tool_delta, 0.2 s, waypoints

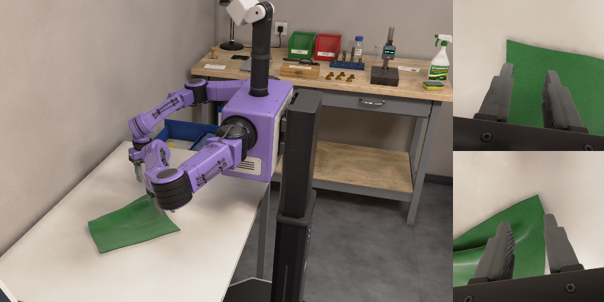R -290 925 1572, 0 100 1, 82 -1 57, 34. L -189 935 1366, 13 99 -9, -86 6 -50, 34. Base. Camera 1159, 1 46 89, 100 -2 0

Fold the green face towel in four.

R494496530500500481498 L501493522499500497497 B500500500
